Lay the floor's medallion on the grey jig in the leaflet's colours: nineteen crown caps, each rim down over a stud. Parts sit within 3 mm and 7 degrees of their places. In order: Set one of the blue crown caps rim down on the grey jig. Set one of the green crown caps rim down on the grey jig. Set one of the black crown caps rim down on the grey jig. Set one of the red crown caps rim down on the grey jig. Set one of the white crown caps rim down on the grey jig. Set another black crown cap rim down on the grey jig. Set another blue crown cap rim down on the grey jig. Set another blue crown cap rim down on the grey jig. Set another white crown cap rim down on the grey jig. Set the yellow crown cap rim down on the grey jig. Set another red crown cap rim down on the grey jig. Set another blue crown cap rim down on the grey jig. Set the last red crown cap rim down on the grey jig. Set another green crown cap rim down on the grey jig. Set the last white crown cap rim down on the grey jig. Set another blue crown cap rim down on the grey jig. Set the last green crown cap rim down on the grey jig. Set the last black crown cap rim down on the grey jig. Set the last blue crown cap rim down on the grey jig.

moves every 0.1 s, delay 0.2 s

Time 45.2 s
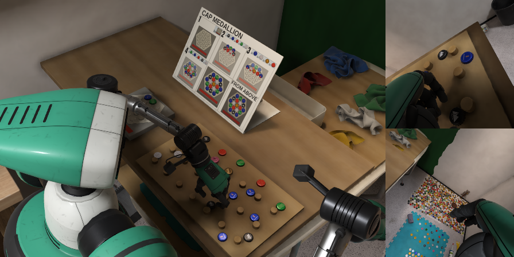C544 R578674350499600500582501557096t515488623i521606624m504606625r487607622l472604602e513672283 L516759434498600502422497562023t517480607i517426608m507456574r490460566l479461559e433710500

hold
L501501500
L502503498500501500500
L503507498
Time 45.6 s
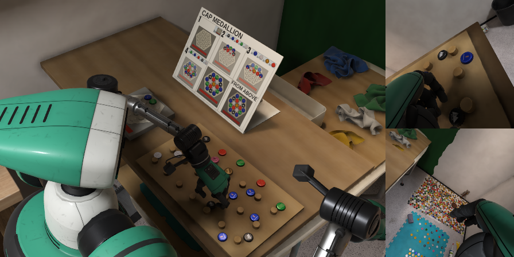C544 R578674350499600500582501557096t515488623i521606624m504606625r487607622l472604602e513672283 L516759434498600502422497562023t517480607i517426608m507456574r490460566l479461559e433710500

L502511499
L500513500
L499510500
L500505500
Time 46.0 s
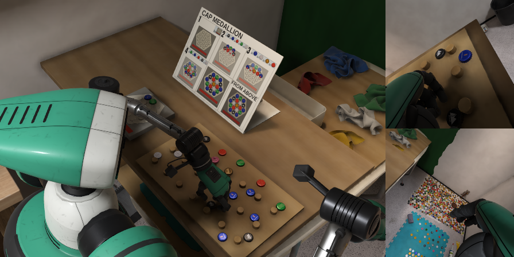C544 R578674350499600500582501557096t515488623i521606624m504606625r487607622l472604602e513672283 L517763434498600502422497563023t517480607i517426608m507456574r490460566l479461559e433711500

L500502500
hold
hold
Li499500501
L499501500
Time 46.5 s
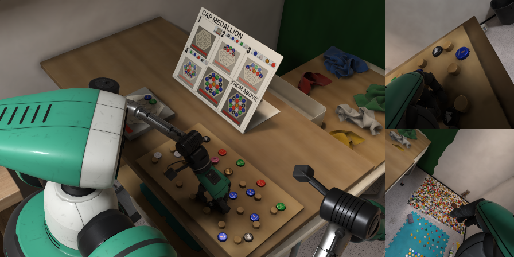C544 R578674350499600500582501557096t515488623i521606624m504606625r487607622l472604602e513672283 L517764434498600502422498563023t517480607i517427607m507456574r490460566l479461559e433712499

hold
L499501500
hold
hold
Lt500495500i500505501
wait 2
Lt500498499i500505500
Li500505500
